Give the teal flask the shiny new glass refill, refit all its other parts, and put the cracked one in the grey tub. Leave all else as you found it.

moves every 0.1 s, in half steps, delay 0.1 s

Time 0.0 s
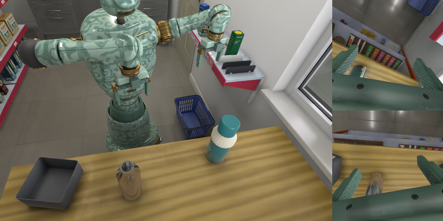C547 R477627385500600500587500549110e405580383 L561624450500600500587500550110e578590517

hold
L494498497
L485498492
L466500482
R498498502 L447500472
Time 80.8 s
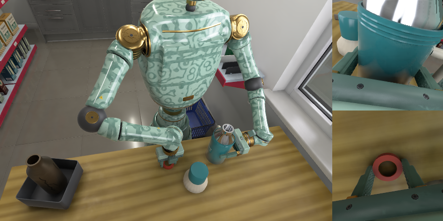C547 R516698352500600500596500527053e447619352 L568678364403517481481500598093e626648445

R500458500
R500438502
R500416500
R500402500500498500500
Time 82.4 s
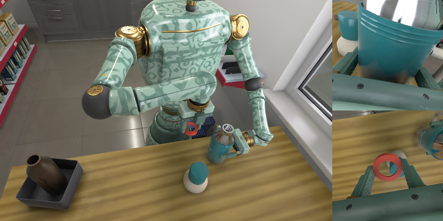C547 R538635357499600500595501530053e469587339 L568678364403517481481500598093e626649445

R606500525498496498500e608506505
R606500525
R604500522
R600504522
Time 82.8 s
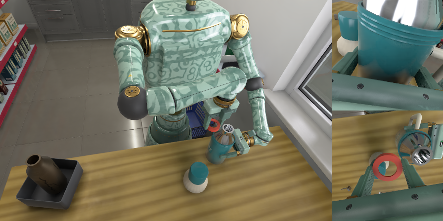C547 R560635362499600500595501532053e491587342 L568678364403517481481500598093e626648444

R582514518
R561522513
R531526508
R512524503
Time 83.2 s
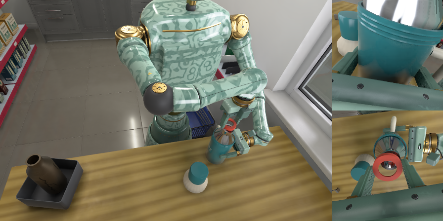C547 R573639365499600500595500532053e504588346 L568678364403517481481500598093e626648445

R500516500
hold
hold
hold
R500504500e500510500
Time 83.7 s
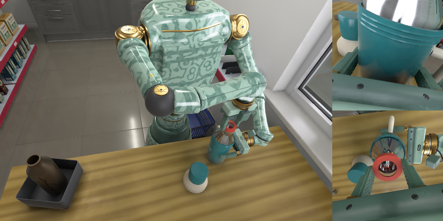C547 R573641365500600500595500532053e504590346 L568678364403517481481500598093e626648445

R500508500
R500512500
R498512500
R498514502
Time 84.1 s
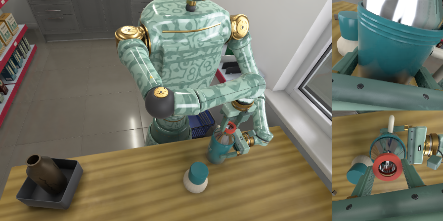C547 R573643365500600500595500532053e504592346 L568678364403517481481500598093e626649445

R498516502
R500520500
R500520500
R498518500
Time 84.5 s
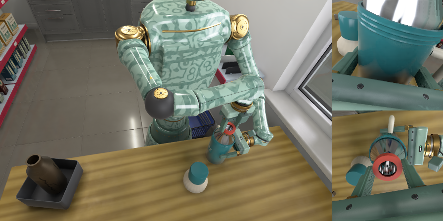C547 R573644365500600500595500532053e504593346 L568678364403517481481500598093e626649445

hold
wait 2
R500514500
R500516500
R498520500
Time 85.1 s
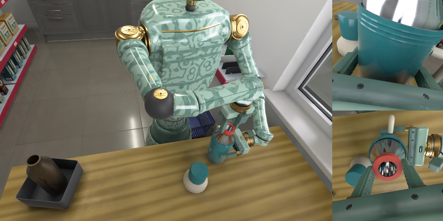C547 R573645365501600500595499532053e504593346 L568678364403517481481500598093e626648444

R498522500
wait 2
R498516500
R498512500
R498506500
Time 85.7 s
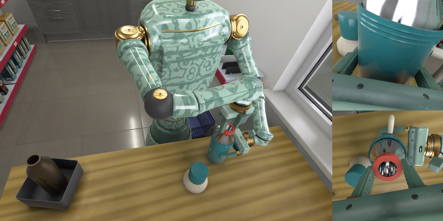C547 R573645365501600500595499532053e503593346 L568678365403517481481500598093e626649445

R498502500500500502537
R500500500
hold
hold
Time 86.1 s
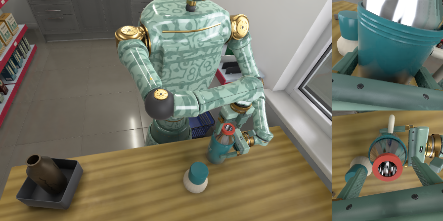C547 R573645365500600500595500532090e504593346 L568678365403517481481500598093e626649445

hold
hold
R498490500
R498476500500500500510
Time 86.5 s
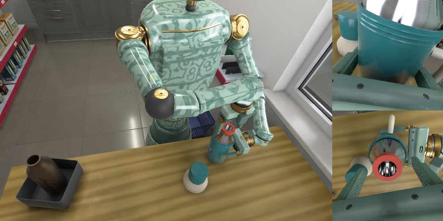C547 R573645365500600500595500532090e504592346 L568678365403517481481500598093e626649445

R495458495
R488448484
R464464460e458480483
R441490435e434498478
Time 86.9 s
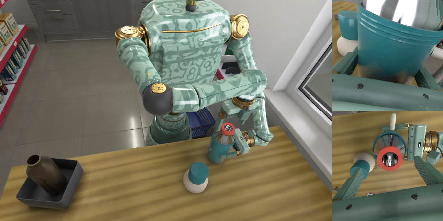C547 R570636361500600500595500532100e500587344 L568678365403517481481500598093e626649445

R429508421e418506476
R427514417
R429524419
R432532424
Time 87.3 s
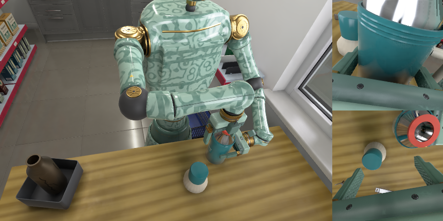C547 R555639345500600500595500532100e483588340 L568678364403517481481500598093e626649445

R443554437
R457572451500500500500
R477580473e477552505
R491572491e491550507
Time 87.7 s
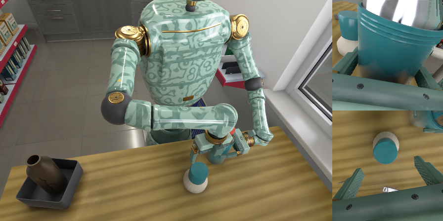C547 R546653334500600500595500532100e474595340 L568678364403517481481500598093e626648445

R498552502e504532504
R500534502
hold
R500504502
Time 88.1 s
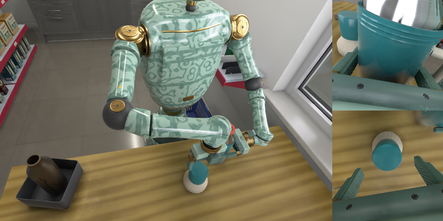C547 R545661334500600500595500532100e474599341 L568678364403517481481500598093e626649445

hold
hold
R500508500
R500520500
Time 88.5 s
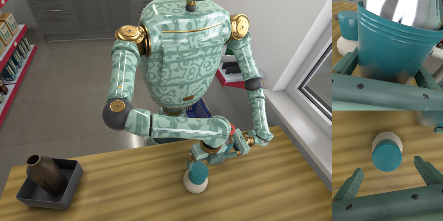C547 R545661334500600500595500532100e474600341 L568678364403517481481500598093e626648445

R500538500
R500552500
R498560500
R498562498
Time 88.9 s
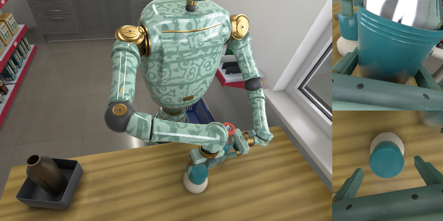C547 R545671334500600500595500532100e475605342 L568678364403517481481500598093e626649445

R498562500
R500558500
R498546500
R500530500
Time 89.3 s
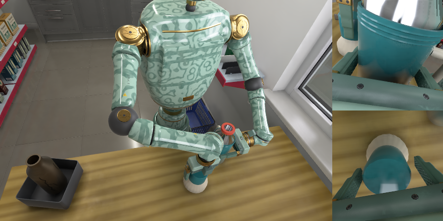C547 R545683333500600500595500532100e476612344 L568678364403517481481500598093e626649445

R500512500
hold
hold
R500500500500500500460
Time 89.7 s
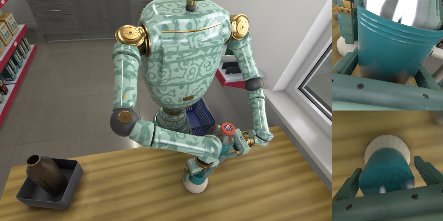C547 R545685333500600500595500532100e476612344 L568678364403517481481500598093e626648445

R500500500500500500460
R500500500500500500460
R500500500500500500490
R500500500500500500490
R500500502500500500490
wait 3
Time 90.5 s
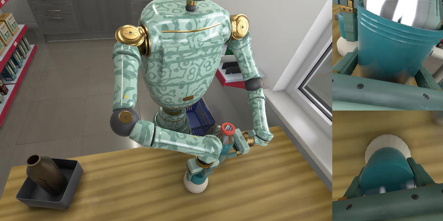C547 R545685333500600500595500532073e476612344 L568678364403517481481500598093e626649445

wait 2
R498488500
R498476500e494494497
R500452500
R500432500500498500500
R500408500500490500500
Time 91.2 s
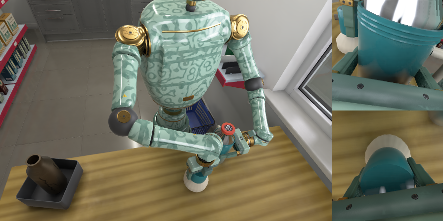C547 R545678333500600500595500532073e475608343 L568678364403517482481500598093e626649445

R500394500500480500500
R500386500502474500500
R500386500502474500500e497432490
R500386500500474500500e497436494
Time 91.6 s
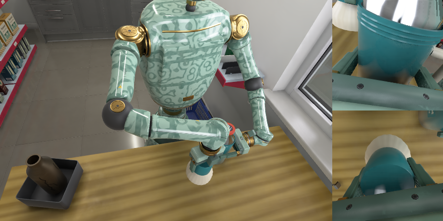C547 R545657333500600500589500545073e473594340 L568678364403517481481500598093e626649445

R502386502500474500500
R509388509500474502500
R520394522500472502500
R537414543500472500500
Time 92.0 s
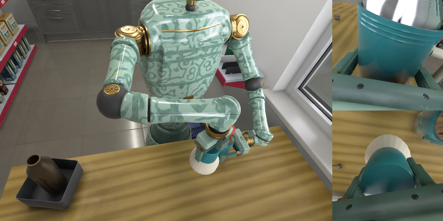C547 R546637334500600500580500559073e474584339 L568678364403517482481500598093e626648445

R555438563502474500500
R566464576500474500500
R571482583500474500500e577494513
R572494587500474500500
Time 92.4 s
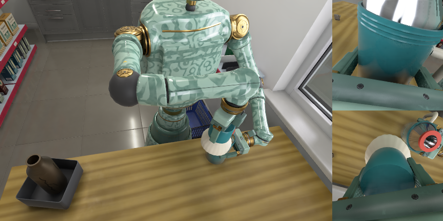C547 R558622348500600500565500576073e489574342 L568678364403517481481500598093e626649445

R571504583500476500500
R558532569500484498500
R542564551
R521578527
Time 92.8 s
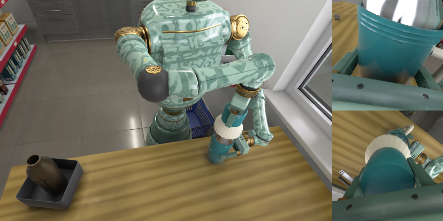C547 R571627364500600500554500584073e503578346 L568678365403517481481500598093e626649445

R505574509500500500500
R498556502
R498534500e498530500
R500514500e498518500
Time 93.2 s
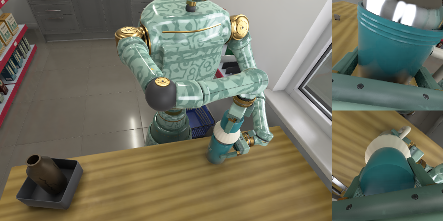C547 R573640366500600500554500584073e504585346 L568678364403517482481500598093e626649445

hold
hold
hold
R498504500
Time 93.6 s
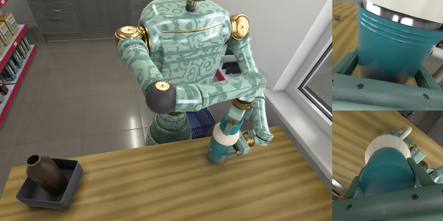C547 R573641366500600500554500584073e504586346 L568678364403517481481500598093e626649445

R496508500
R496512500
R498514500
R500514500
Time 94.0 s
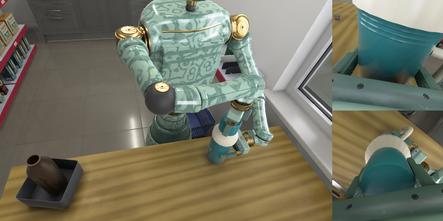C547 R573643365500600500554500584073e504587345 L568678364403517481481500598093e626649445

R500516500
R500516502
hold
R500516500
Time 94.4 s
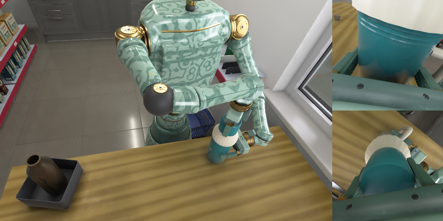C547 R573643366501600501554498584073e503588345 L568678365403517481481500598093e626649445

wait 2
R498508500
R500500500
R500494504
R501486506
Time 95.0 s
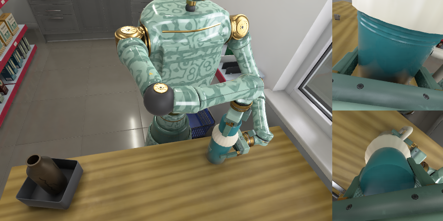C547 R573644365500600500554500584073e504587346 L568678364403517482481500598093e626649445

hold
hold
hold
R502500500
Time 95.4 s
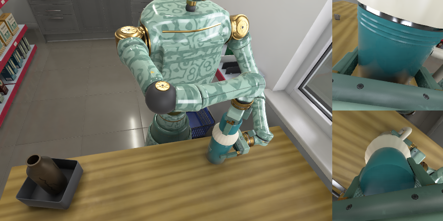C547 R573642366500600500554500584073e504586346 L568678364403517481481500598093e626649445

R502506500
R500510500
R500512502
R498510502
